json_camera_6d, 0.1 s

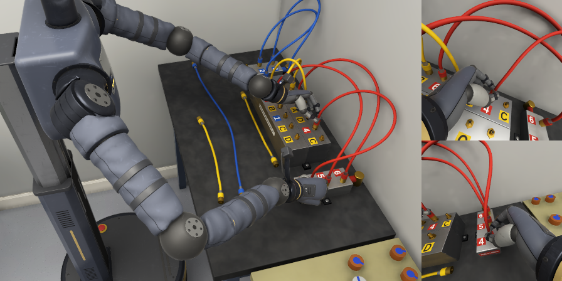R 298 117 1195, 17 -5 98, 98 12 -16, 0, tips 17 36 124, 16 57 126, 6 45 63, -10 43 56, -22 41 51. L 346 -74 1321, 59 80 9, -66 54 -51, 0, tips 18 -36 124, 18 -57 126, 7 -45 63, -10 -43 56, -22 -42 51. Base. Camera 1888, 0 -69 -72
{"right": {"position": [0.298, 0.117, 1.195], "rotation": [0.112, -0.991, -0.069, 0.980, 0.122, -0.160], "gripper": 0.000, "thumb": [0.017, 0.036, 0.124], "index": [0.016, 0.057, 0.126], "middle": [0.006, 0.045, 0.063], "ring": [-0.010, 0.043, 0.056], "little": [-0.022, 0.041, 0.051]}, "left": {"position": [0.346, -0.074, 1.321], "rotation": [0.458, -0.246, -0.854, -0.663, 0.545, -0.513], "gripper": 0.000, "thumb": [0.018, -0.036, 0.124], "index": [0.018, -0.057, 0.126], "middle": [0.007, -0.045, 0.063], "ring": [-0.010, -0.043, 0.056], "little": [-0.022, -0.042, 0.051]}, "base": [0.000, 0.000, 0.000]}

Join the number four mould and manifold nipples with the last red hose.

{"right": {"position": [0.298, 0.133, 1.211], "rotation": [0.126, -0.990, -0.057, 0.980, 0.133, -0.148], "gripper": 0.000, "thumb": [0.017, 0.051, 0.120], "index": [0.019, 0.041, 0.120], "middle": [0.006, 0.045, 0.063], "ring": [-0.010, 0.043, 0.056], "little": [-0.021, 0.041, 0.051]}, "left": {"position": [0.347, -0.057, 1.339], "rotation": [0.478, -0.236, -0.846, -0.661, 0.537, -0.523], "gripper": 0.000, "thumb": [0.017, -0.050, 0.119], "index": [0.019, -0.042, 0.120], "middle": [0.007, -0.045, 0.063], "ring": [-0.011, -0.043, 0.057], "little": [-0.022, -0.042, 0.051]}, "base": [0.000, 0.000, 0.000]}
